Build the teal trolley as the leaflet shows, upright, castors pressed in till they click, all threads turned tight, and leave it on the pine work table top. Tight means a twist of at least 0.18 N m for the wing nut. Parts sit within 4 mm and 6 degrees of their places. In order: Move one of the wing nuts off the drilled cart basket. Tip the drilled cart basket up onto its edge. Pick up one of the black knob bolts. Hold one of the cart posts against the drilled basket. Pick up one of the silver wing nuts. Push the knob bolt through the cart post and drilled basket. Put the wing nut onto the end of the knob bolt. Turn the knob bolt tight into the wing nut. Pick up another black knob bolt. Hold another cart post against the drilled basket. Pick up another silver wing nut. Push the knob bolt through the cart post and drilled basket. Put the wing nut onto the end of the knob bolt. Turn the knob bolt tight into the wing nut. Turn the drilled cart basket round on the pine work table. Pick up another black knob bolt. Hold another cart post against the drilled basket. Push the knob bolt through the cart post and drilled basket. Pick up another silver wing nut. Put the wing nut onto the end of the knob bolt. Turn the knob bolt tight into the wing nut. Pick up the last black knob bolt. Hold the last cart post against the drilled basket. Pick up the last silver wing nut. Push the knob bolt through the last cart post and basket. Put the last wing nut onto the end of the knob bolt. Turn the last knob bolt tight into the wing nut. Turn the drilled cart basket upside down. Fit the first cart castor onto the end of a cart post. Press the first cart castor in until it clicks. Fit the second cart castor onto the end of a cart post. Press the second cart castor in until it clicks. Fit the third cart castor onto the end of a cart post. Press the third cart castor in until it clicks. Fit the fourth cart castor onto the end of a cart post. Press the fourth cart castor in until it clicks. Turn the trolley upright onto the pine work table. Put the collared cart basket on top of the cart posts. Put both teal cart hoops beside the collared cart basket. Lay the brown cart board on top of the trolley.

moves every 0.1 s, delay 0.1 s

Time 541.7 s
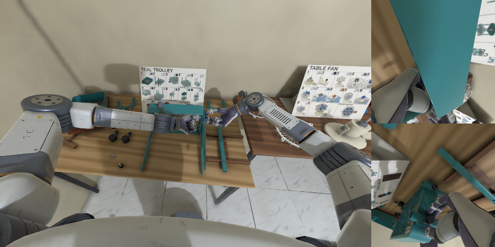C550 R528615357400500505501599511027t515526624i524567626m506567625r490540563l478539557e616588276 L516616354592497540507403477000t515461624i516447626m506456565r490458557l478459552e402564309 E505549

R500500500551500497500r500500502
R501500500550500497500
R501500500545501498500l501500501
R500500500540501498500
R499501500538501498500
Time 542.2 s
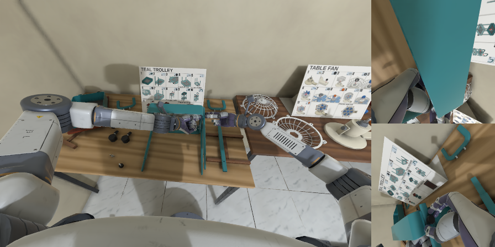C550 R528614357400500505504560580026t515527624i523567626m506567625r490540566l478539559e618597264 L516616354592497540507403477000t515461624i516447626m506456565r490458557l478459552e402564309 E505549

R499501500536500499500l500500501
R499501500536500499500
R500501500537501498500 Lt501493497i501508497
R500502500538501498500 Lt501493498
R500502500539500499500
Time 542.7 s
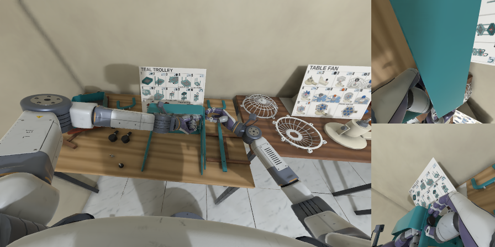C550 R528614357400501506506487599026t515527624i523567626m506567625r490540566l479539560e591626251 L517616354592497540507403477000t516461624i516448626m506456565r490458557l478459552e402564309 E505549

R499501500537500499500 Li501507498
R499501500531500499500
R500500500518500499500
R500500500507500499500
hold
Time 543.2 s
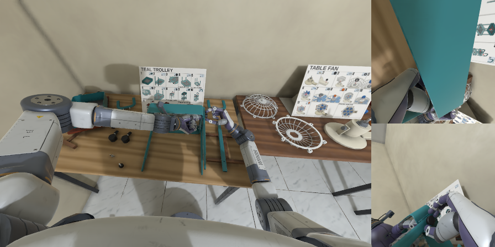C550 R528614357400500506505441580026t515527624i523567626m506567625r490540566l479539560e575630255 L517616354592497540507403477000t516461624i516447626m506456565r490458557l478459552e403564309 E505549

hold
Rt500505500i500494500m500495500
hold
Rt500505500i500494500m500495500
Rt500505500i500494500m500495500
